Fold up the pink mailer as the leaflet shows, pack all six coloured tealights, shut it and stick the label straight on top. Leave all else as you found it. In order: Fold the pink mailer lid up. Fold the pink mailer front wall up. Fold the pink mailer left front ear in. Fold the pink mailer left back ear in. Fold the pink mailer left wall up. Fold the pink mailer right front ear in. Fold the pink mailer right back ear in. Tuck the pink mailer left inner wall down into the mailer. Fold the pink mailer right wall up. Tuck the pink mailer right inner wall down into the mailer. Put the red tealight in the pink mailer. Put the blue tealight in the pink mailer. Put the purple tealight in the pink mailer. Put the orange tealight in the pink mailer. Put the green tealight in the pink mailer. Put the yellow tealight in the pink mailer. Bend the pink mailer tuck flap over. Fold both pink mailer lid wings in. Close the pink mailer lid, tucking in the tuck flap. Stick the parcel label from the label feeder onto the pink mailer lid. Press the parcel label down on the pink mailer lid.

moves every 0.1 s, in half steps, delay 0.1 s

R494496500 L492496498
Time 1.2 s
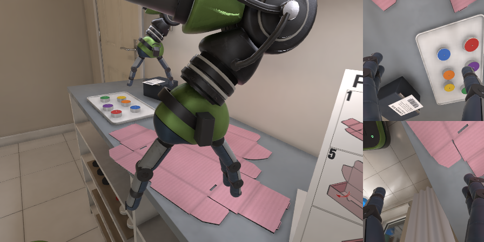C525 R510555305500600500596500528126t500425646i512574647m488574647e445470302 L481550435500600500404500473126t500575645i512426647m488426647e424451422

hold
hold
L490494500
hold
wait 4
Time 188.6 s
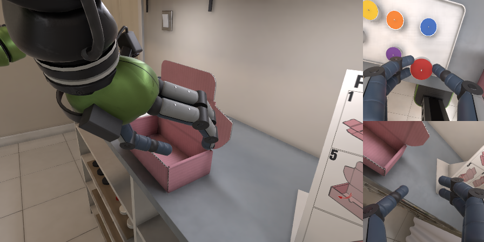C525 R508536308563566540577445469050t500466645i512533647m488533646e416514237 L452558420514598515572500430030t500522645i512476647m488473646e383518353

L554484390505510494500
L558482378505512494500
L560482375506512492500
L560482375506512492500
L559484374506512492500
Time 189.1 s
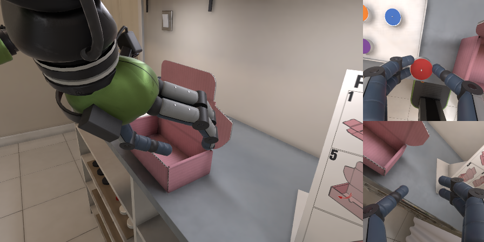C525 R508536308563566540577445469050t500466645i512533647m488533646e416514237 L463555399519597518567500426030t500522645i512476647m488473646e379519345

L562486376506512492500
L573500388514508491500
L588514398523504493500
L598528409532500492500
L602536419532498492500
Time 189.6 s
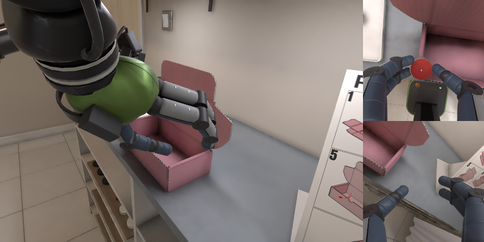C525 R508536308563566540577445469050t500466645i512533647m488533646e416514237 L478555377524593526563505422030t500522645i512477647m488473646e376519341

L585548452526498492500
L564558486
L542564517
L530566530
L518560526
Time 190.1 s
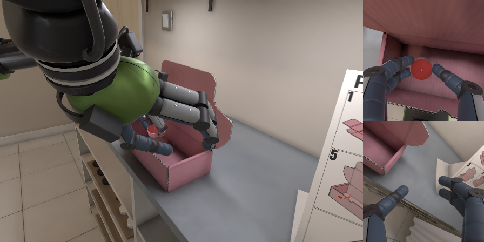C525 R508537308563566540577445469050t500466645i512533647m488533646e416514237 L493565371527588539564514424030t500522645i512477647m488473646e382519343

L509550514
L501532506
hold
hold
hold
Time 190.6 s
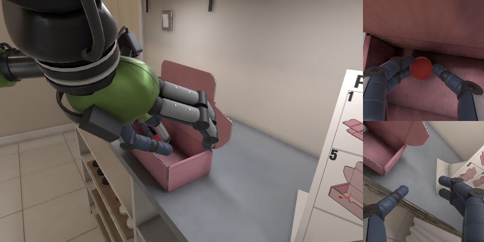C525 R508536308563566540577445469050t500466645i512533647m488533646e416514237 L494573374527588539564514424030t500522645i512476647m488473646e384519343

hold
Lt500496499i500505499m500502500
Lt500501500i500501500m500500501
Lt500502500i500499500m500498500
Lt500503500i500497500m500497500
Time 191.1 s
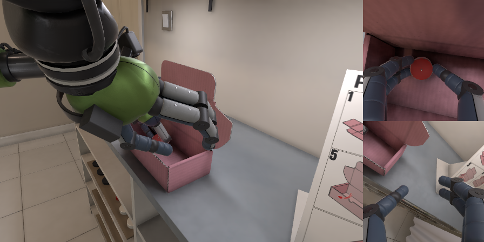C525 R508537308563566540577445469050t500466645i512533647m488533646e416514237 L494574374527588539564514424032t500523645i512476647m488473647e384519343

Lt500503500i500496500m500496500
Lt500508500i500493500m500494500
Lm500497500
hold
hold
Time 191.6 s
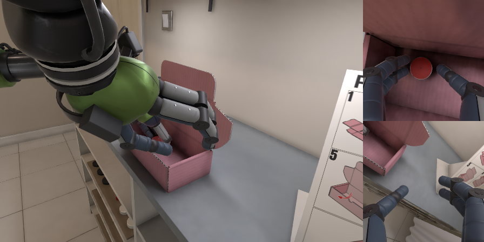C525 R508537308563566540577445469050t500466645i512533647m488533646e416514237 L494574374527588539564514424046t500532645i512469647m488467647e384519343

Lt500501501
hold
L498498499t500501500
L498488499
L498472499
L493448490
L479428471
L459420471497500500500
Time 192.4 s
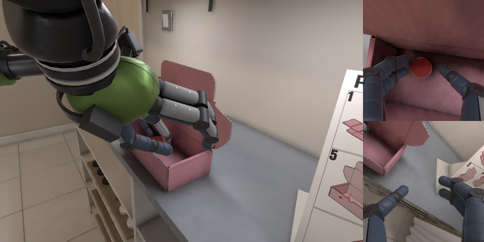C525 R508537308563566540577445469050t500466645i512533647m488533646e416514237 L494570374527588539564514424049t500534645i512468647m488467647e384519343

L435426493488502503500
L415438526479502504500
L400448555471502505500
L405462578470500507500
L420474598472498507500
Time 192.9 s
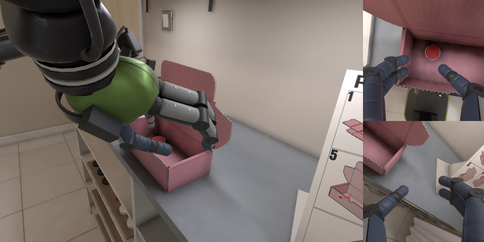C525 R508536308563566540577445469050t500466645i512533647m488533646e416514237 L482557374526592531563508423049t500534645i512468647m488467647e376519341

L442488615480496507500
L463500628488494506500
L475506635492492507500
L480510638495490506500
L481510639495490506500
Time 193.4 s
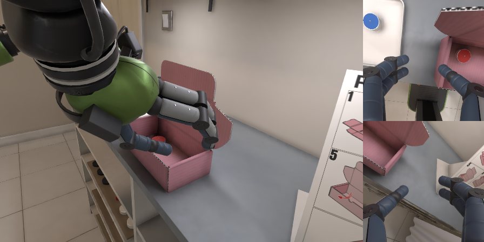C525 R508536308563566540577445469050t500466645i512533647m488533646e416514237 L471555395522596518565499424049t500534645i512468647m488467647e381519346

L481510639497488508500
L481510639497490508500
L481508639497490508500
L484506616496492505500
L490504576498494503500
